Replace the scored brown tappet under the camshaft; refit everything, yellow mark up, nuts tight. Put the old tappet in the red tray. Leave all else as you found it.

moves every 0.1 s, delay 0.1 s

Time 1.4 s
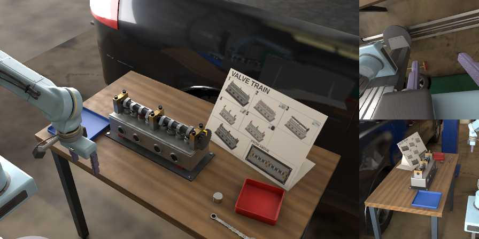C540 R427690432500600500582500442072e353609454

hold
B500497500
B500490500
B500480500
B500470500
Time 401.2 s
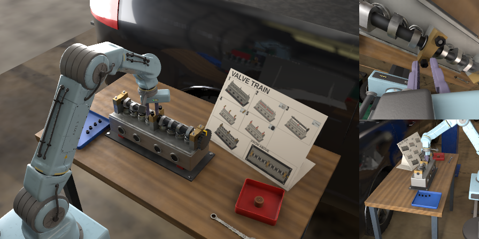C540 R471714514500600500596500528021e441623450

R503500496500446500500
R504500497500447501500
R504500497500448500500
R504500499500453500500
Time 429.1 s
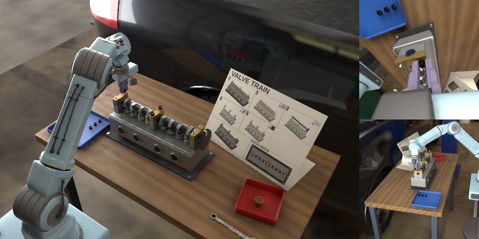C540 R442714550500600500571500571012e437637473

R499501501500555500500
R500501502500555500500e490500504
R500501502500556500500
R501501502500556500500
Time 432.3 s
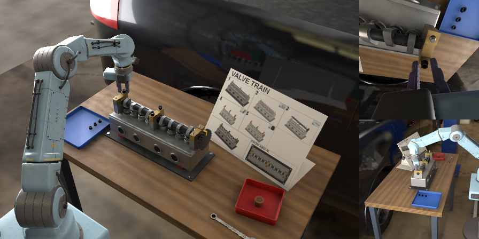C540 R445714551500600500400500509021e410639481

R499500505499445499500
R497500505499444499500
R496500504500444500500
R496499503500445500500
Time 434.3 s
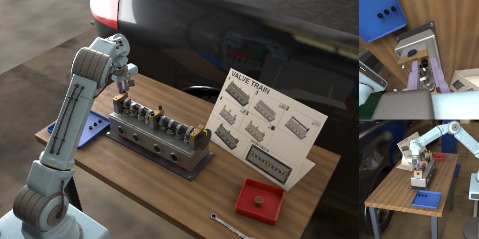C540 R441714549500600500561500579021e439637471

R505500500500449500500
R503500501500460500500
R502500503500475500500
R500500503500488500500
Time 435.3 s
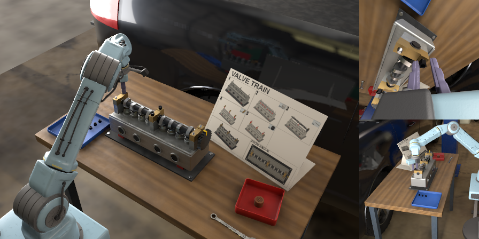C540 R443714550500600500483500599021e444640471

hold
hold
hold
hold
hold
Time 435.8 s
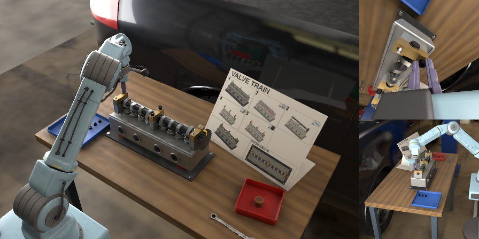C540 R443714550500600500483500599013e444640471

hold
hold
R499500499500507500500
R498500499500527500500
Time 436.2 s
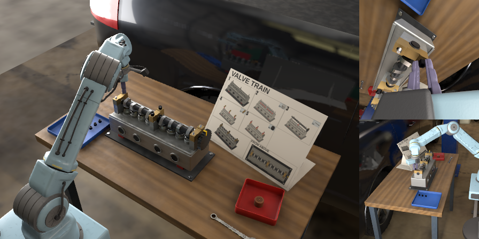C540 R443714550500600500487500599012e444640471

R497501499500544500500
R497501499500552500500e491496501
R497501500500553500500
R497501501500553500500
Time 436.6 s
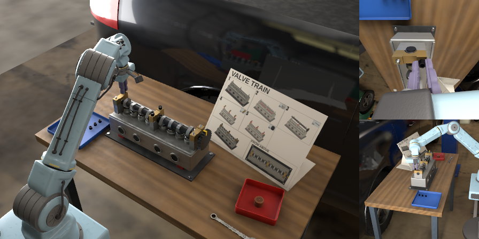C540 R442714550500600500555500583012e440638472

R498501501500553500500
R498501501501554500500
R499501502501555500500
R499501502500555500500
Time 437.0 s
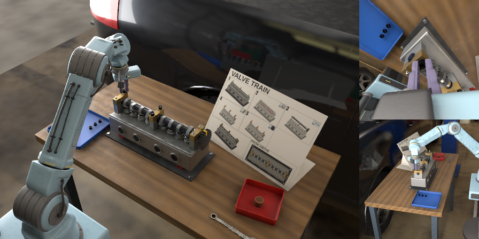C540 R442714551500600501596500528012e435637473

R500501502500556500500
R501501502500556500500
R501501502500555501500
R502501501500556501500
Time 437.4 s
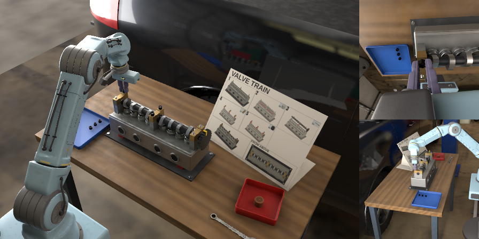C540 R442714552500600500579500439012e428637476

R502501501500555500500
R503501500500556500500
R503501500500556500500
R503501499500556500500
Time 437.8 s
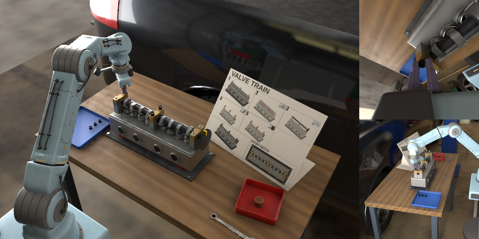C540 R443714553500600500509500400012e422637478

R503501498501557500500e490500502
R503501498501558500500
R503501497500558500500
R502501497500558500500
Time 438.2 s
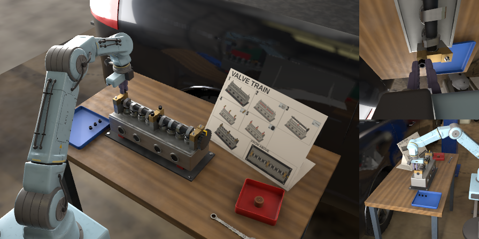C540 R444714553500600500438500421012e418638479

R502501496500558500500
R501501496501558500500
R500501495501558500500
R500501496500554500500
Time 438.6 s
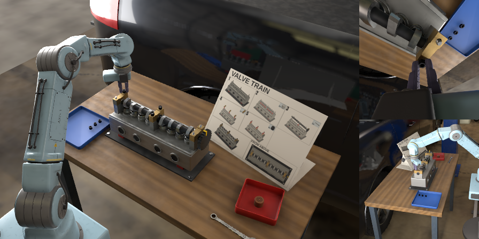C540 R445714551500600500400500507012e410639481

R500501497500532500500
hold
R500501498500502500500
hold
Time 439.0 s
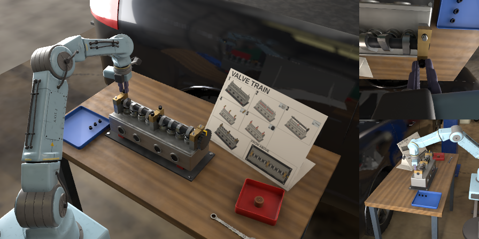C540 R444715551500600500406500535012e407639482

hold
R500501499499500500510
R500501499499500500509
hold
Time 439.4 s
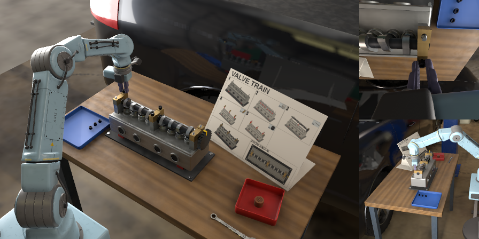C540 R445715551500600500407500535015e407639482

hold
R500500500500498500500
R502500500500493500500
R504500500500485500500
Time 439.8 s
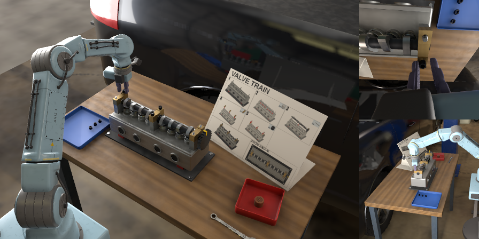C540 R445715551500600500405500531021e408639482

R503500502500468500500
R501500504500452500500
R500500505500446500500
R499500505500445499500
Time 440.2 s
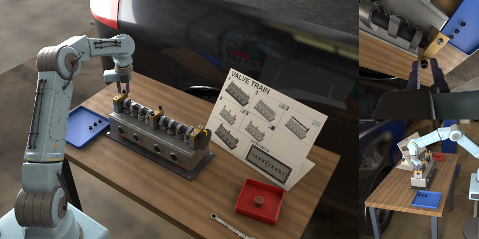C540 R446715552500600500402500479021e412639481

R497500504500444500500
R496500504499445500500
R496500503499444500500
R495500502500444500500
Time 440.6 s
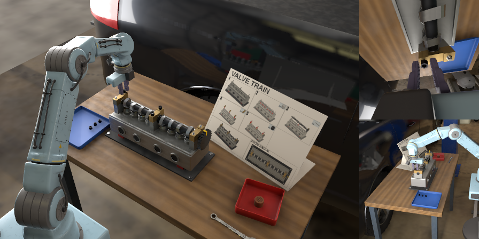C540 R444715554500600500460500408021e419639480

R495499501500445500500
R495500500499446500500
R495500499499445500500
R496500497500445500500e515498494
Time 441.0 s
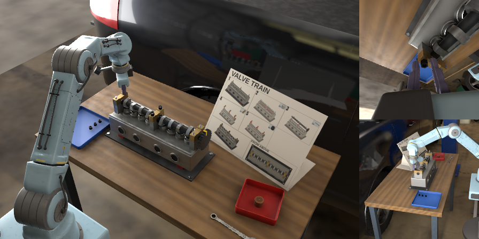C540 R442715554500600500540500409021e424638478

R496500497500444500500e515498493
R497500496500445500500e513498494
R497500496500445500500e512498494
R499499495500445500500e513498494
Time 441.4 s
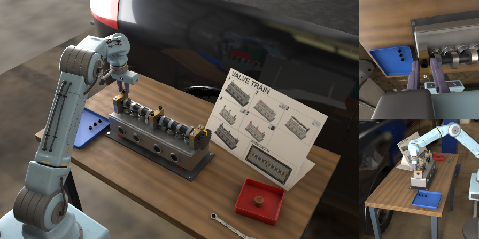C540 R440715552500600500595500469021e430637475

R500500495500445500500e513499494
R501501495500444500500e514500494
R502500495500446500500e514501495
R502500496500447500500e514502495
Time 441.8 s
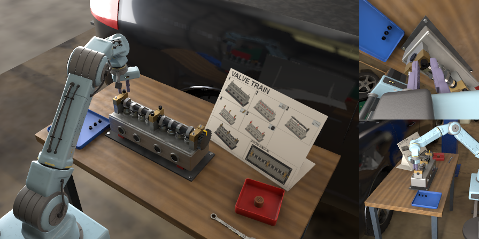C540 R441715550500600500591500541021e435637473

R503500497500448500500e513503496
R504500497500447500500
R504500498500449500500
R504500499500449500500
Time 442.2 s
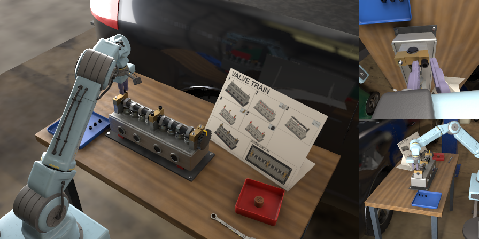C540 R442714549500600500526500597021e442638471

R504500501500460500500
R502500503500476500500
R500500503500489500500
R500501502500496500500
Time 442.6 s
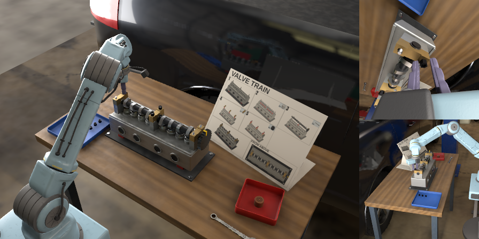C540 R443714550500600500484500599021e444640471

R500500500
hold
R500500500500500500479
hold
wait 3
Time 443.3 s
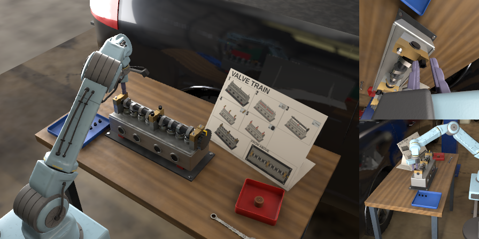C540 R443714550500600500483500599020e444640471

hold
hold
hold
R500500499500501500500
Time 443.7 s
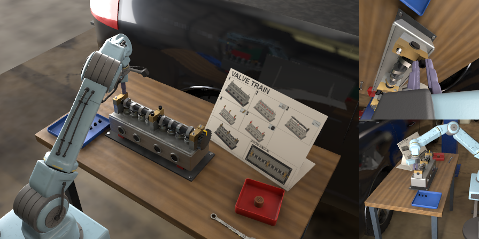C540 R443714550500600500483500599012e444640471

R499500499500516500500
R498500499500537500500
R497500499500549500500
R497500500500553500500e490496502
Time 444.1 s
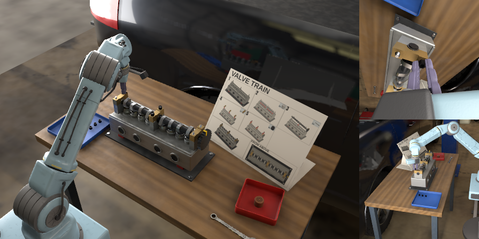C540 R443715550500600500510500600012e443639471

R497500500500554500500
R498500501500553500500
R498500501500554500500
R499500502500555500500
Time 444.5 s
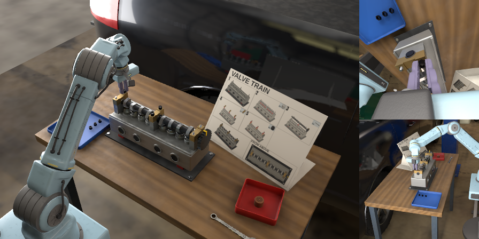C540 R442715550500600500577500564012e438638473

R499500502500555500500
R500500502500556500500
R500500502500555500500
R501500502500555500500
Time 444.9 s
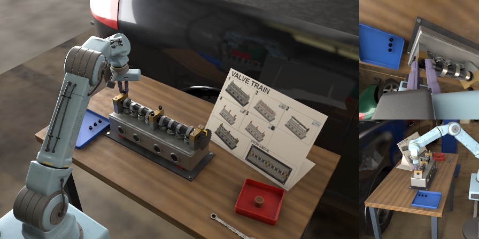C540 R442715552500600500599500486012e432637475

R501500501500555500500
R502500501500555500500
R502500501500555500500
R502500500500555500500
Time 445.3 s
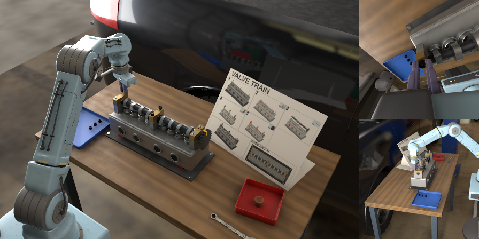C540 R442715553500600500557500418012e426637477

R503501500500555500500
R503501499500556500500e490500503
R503501498501557500500
R502501498501557500500
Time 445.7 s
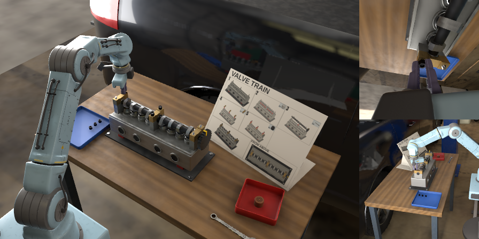C540 R443715553500600500477500403012e421638479

R502501497500558500500
R502501497500558500500
R501501496500557500500
R501501496500557500500
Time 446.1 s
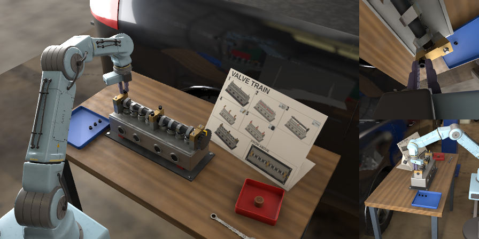C540 R444715552500600500406500465012e413638481

R500501496501558500500
R500501497500543500500
R500501498500520500500
hold
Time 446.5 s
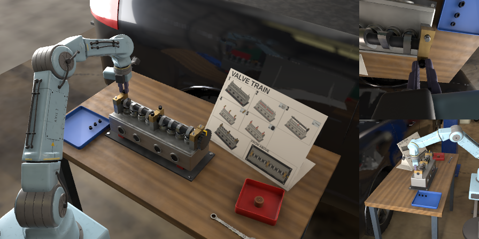C540 R444715551500600500406500534012e407639482

hold
R500501499500499500510
R500501499500499500509
hold
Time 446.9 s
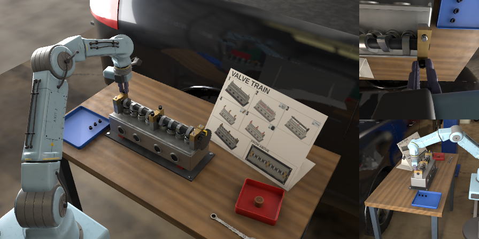C540 R445715551500600500407500535015e407639482

hold
R500499500500499500500
R502500500500494500500
R504500500500484500500
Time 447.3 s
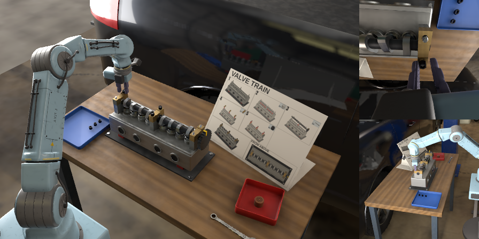C540 R445715551500600500405500532021e408639482

R503500502500467499500
R501500504500452499500
R499500505499446500500
R499500505499445500500
